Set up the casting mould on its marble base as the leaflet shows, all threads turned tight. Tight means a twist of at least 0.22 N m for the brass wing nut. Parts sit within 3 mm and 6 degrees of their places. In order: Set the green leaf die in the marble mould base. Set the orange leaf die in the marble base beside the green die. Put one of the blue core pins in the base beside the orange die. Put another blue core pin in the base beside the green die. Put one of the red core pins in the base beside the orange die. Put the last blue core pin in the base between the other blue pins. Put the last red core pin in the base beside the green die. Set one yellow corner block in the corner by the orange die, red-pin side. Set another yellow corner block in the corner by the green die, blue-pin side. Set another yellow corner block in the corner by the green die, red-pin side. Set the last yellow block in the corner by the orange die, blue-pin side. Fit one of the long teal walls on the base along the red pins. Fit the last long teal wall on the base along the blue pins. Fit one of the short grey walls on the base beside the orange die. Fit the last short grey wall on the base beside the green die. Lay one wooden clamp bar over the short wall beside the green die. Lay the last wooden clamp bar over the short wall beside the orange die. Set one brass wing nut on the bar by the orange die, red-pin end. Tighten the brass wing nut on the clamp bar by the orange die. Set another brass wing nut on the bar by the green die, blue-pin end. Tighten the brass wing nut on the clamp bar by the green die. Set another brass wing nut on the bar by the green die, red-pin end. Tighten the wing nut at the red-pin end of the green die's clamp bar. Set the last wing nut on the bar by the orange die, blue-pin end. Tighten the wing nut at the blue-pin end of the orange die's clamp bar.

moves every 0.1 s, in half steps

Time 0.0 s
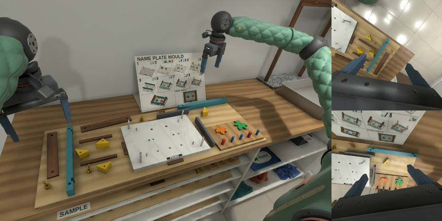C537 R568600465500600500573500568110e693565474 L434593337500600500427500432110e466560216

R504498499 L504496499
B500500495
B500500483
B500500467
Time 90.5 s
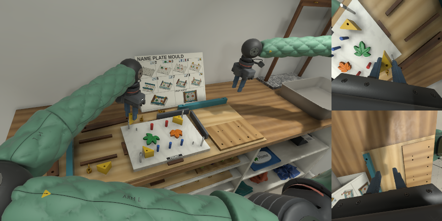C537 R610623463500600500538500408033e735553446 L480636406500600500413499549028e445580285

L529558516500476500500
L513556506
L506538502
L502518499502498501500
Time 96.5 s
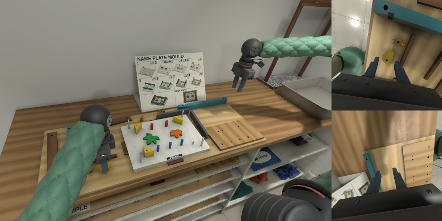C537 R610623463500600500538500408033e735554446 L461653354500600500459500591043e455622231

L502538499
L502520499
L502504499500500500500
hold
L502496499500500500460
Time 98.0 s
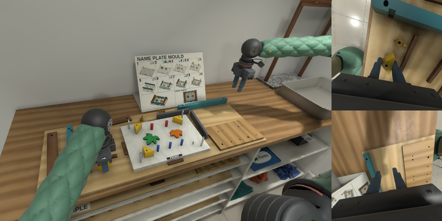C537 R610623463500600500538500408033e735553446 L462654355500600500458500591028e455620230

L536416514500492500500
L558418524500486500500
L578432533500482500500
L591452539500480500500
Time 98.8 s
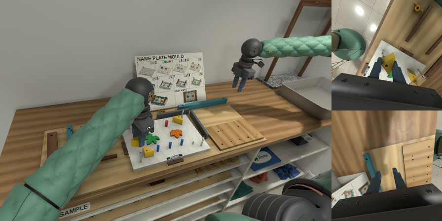C537 R610623463500600500538500408033e735553446 L494634369500600500435500576028e446600255

L603500542500476500500
L603508542500474500500
L602508544501474498500e498430609
L602510544501476498500e503428613
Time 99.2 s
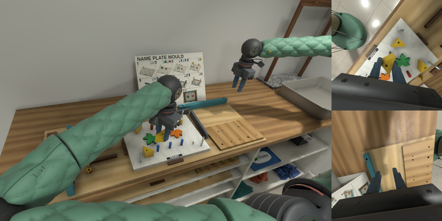C537 R610624464500600500538500408033e735553446 L516635379499600499422500562028e444586276

L603512542501476498500e511432621
L603518542501476498500
L599524541502478501500
L593534539502478501500e523460624
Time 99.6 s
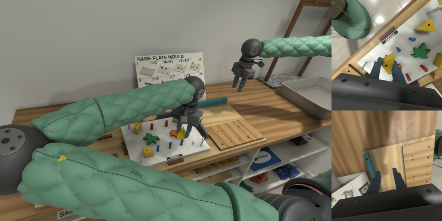C537 R610623463500600500538500408033e734553446 L537640388499600499412500548028e447572301

L580540534501480498500e528472613
L552538522501488498500e519490577
L527532509
L510518501502498499500
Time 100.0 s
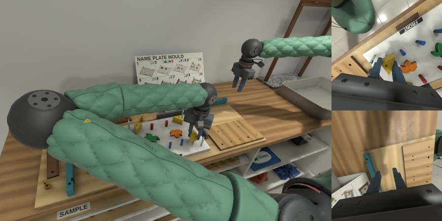C537 R610624464500600500539500408033e734553446 L549647393500600499408500539028e451568318

hold
hold
hold
hold
hold
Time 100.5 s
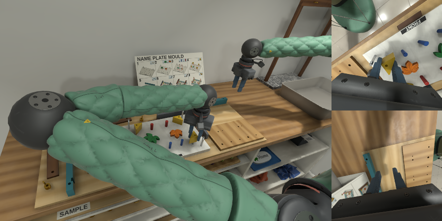C537 R610624464500600500538500408033e735553446 L549649393500600500408500538028e451569318

hold
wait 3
L501500498
L501502496
L501506496
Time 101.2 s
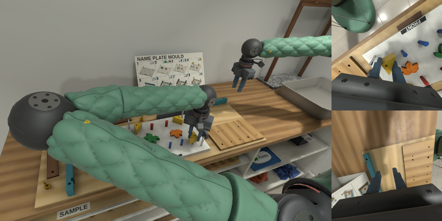C537 R610623463500600500538500408033e734553446 L549650393500600500408500539028e451569318

L501506498
L502506499
L502508499
L502508499
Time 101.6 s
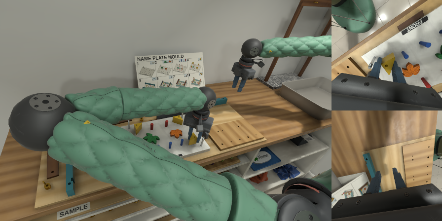C537 R610623463500600500538500408033e734553446 L549652393500600500408500539028e451570318

L502508499
L502506499
L501506498
L501504498
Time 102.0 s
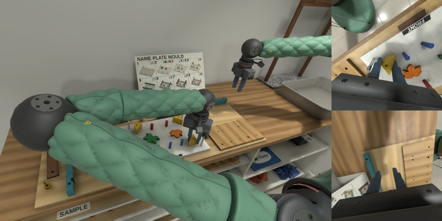C537 R610623463500600500538500408033e734553446 L549654393500600500408500539028e451572319

hold
L502498501499500502510
L502498501499500502505
hold
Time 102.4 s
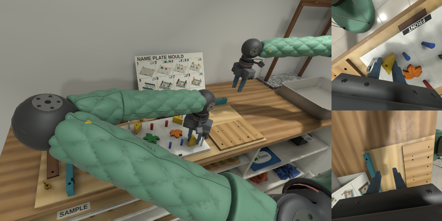C537 R610623463500600500538500408033e734553446 L549654393500600500408500538031e451572320

L501498498
hold
hold
hold
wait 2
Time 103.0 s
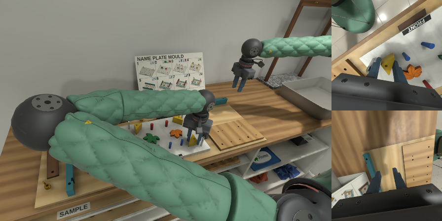C537 R610623463500600500538500408033e734553446 L549654393500600500408500539033e451572319

L502476499
L501456498e500484492
L483446493500496500500e496486470
L459446489500492500503e488498445
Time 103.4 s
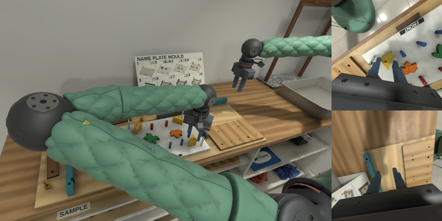C537 R610623464500600500538500408033e734553446 L547647392500600500407500537033e450569315

L430454483500488500500e480518420
L406466479500484500500e480532406
L394476478500482500500
L392482478499480502500
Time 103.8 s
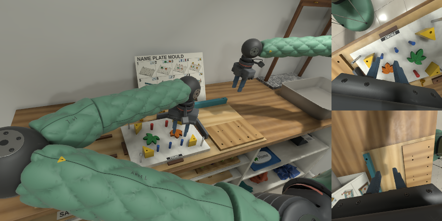C537 R610623463500600500538500408033e734553446 L528640389501600500404501527036e446576293

L396488479499480502500
L396490481499480502500
L394490478499480502500e497544425
L394492478499480502500e500540430
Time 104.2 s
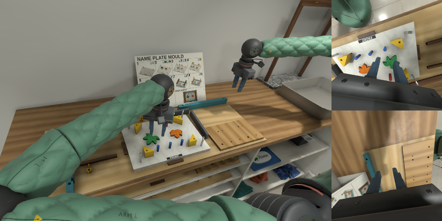C537 R610623463500600500538500408033e735553446 L505638384500600500401500512036e444587274

L394492478499480502500e502540438
L392492478499480502500e504538445
L394490478499482502500
L394490478501480502500
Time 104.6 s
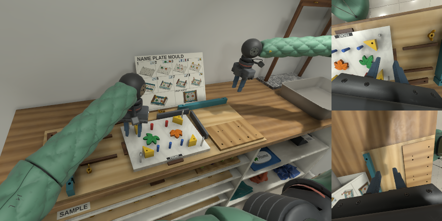C537 R610623463500600500538500408033e735553446 L482637379501600500400501498036e445597259

L392490478501480502500
L394490478499480502500
L392490478499480502500
L394492478499480502500
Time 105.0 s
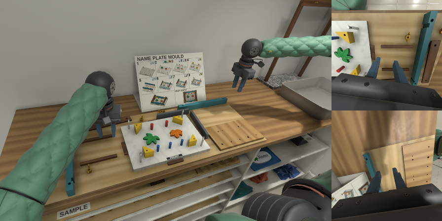C537 R610623463500600500538500408033e735553446 L458635374500600500402500483036e447604251

L396492479499480502500
L396490479499482502500
L402492480499482502500
L408494482501482502500
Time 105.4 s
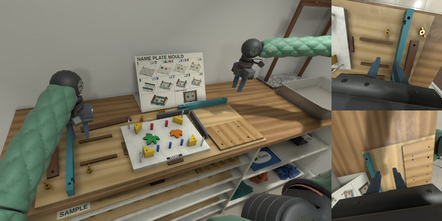C537 R610623463500600500538500408033e735553446 L435634370500600500405500469036e448606247

L431500486501488502500
L459504491499492502500
L482502497
hold
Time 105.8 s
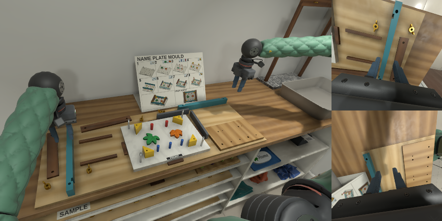C537 R610623463500600500538500408033e735553446 L424636367500600500407500462036e448607246

hold
hold
hold
hold
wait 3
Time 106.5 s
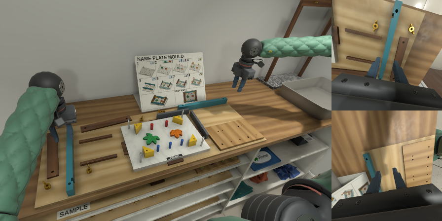C537 R610623463500600500538500408033e735553446 L424636368499600500407499462036e448607246

L502514499
L502534499
L502558501501500498500
L502572501
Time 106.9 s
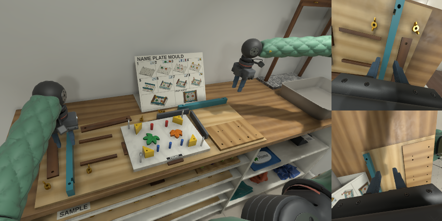C537 R610623463500600500538500408033e735553446 L424643368500600500407500462036e449608245

L502570499
L502558499502500501500
L502546499
L502532499
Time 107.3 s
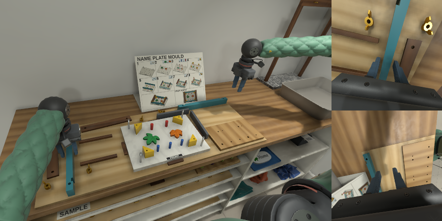C537 R610623463500600500538500408033e735553446 L424658368500600500407500462036e449610244

L502516499
hold
hold
L502496499500500500464
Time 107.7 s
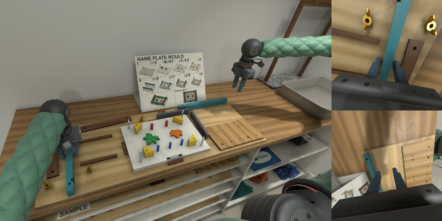C537 R610623463500600500538500408033e735553446 L424660368500600500407501462036e449610244

hold
hold
hold
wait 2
L504476501
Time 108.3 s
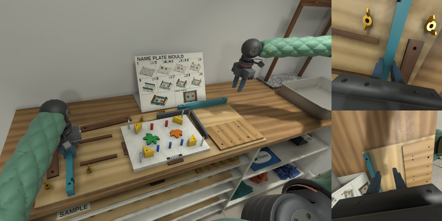C537 R610623463500600500538500408033e735553446 L424660368500600500407501462021e449610244

L509454505500504500500
L524430512500512500500
L541420523500520500500
L562422539499530502500
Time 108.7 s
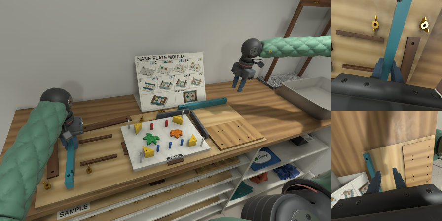C537 R610623463500600500538500408033e735553446 L428648371501600500405501470021e448608246

L576438549500540500500
L585456556500544500500
L588468557500546500500
L588478557500546500500e487464563
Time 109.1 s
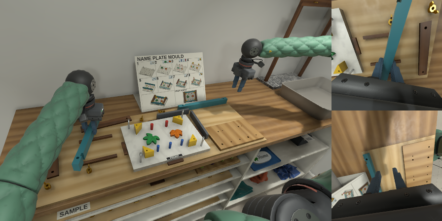C537 R610624464500600500538500408033e735553446 L445638382500600500400500501021e445602257

L592482560500550500500e489458574
L594486558500550500500e490460576
L592492558501548498500e492466577
L592496560501548498500e494466583
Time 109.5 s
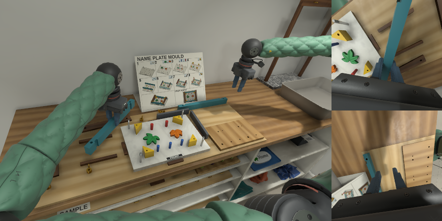C537 R610623464500600500538500408033e735553446 L465636396500600500408500538021e443594272

L588496559502546501500e498466586
L592496560502548501500e501466591
L594496558500548500500e503468596
L594498558500548500500e507470599
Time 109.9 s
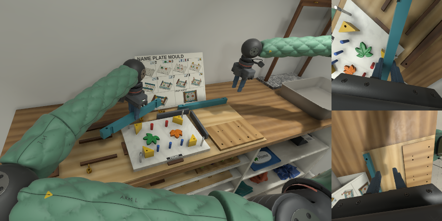C537 R610623463500600500538500408033e735553446 L485637409500600500427500569021e443587289

L588498557501546498500e510472594
L585500554501546498500e514476595
L578502550500542500500e515482591
L558504538502530501500e514488572
